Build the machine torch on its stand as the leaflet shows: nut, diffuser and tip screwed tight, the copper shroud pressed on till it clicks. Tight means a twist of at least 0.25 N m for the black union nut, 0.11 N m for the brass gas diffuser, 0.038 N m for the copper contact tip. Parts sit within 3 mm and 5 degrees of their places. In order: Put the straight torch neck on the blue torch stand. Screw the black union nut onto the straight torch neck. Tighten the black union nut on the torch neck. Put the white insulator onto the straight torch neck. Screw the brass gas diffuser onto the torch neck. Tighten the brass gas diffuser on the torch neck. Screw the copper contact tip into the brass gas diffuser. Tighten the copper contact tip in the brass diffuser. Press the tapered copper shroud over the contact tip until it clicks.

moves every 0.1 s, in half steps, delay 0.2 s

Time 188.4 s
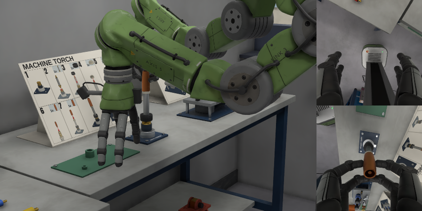C514 R491591689502599511410498543021t519482631i518520631m482505630r482495630e534551623 L479594523500600500520500598126t518574647i518426647m482426647r482574647e544551485

R501470499t500498500i500502499m500502499r500498499
R501454499t500493500i500508499m500512500r500487500
R503440497t499491500i500510500m500518501r500482501
R513442499t499495500i500506500m500516501
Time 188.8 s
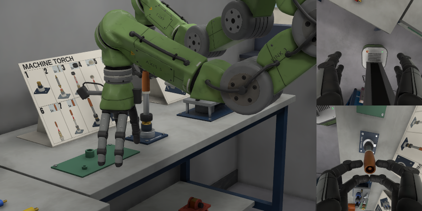C514 R491587688502599511410497543026t519480630i518522631m482508629r482492629e534549623 L479594522500600500520500598126t518574647i518426647m482426647r482574647e544551485

R525452504i500501500r500491501
R550464511t500501500i500497500
R573472518
R584480521
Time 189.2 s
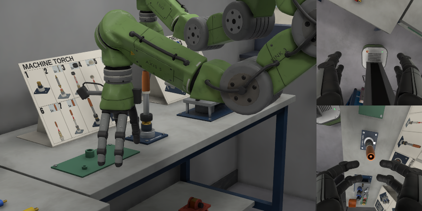C514 R493576689502599511410497543041t518472630i518530631m482525630r482475630e534543625 L479594522500600500520500598126t518574647i518426647m482426647r482574647e544551485

R580488520
R559494514
R538496509500500497500
R518498502
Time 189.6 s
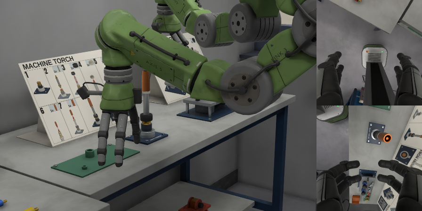C514 R509572694502599511410497543038t519473630i518527631m482526630r482474631e542542626 L480594523500600500520500598126t518574647i518426647m482426647r482574647e544551485

hold
hold
hold
hold
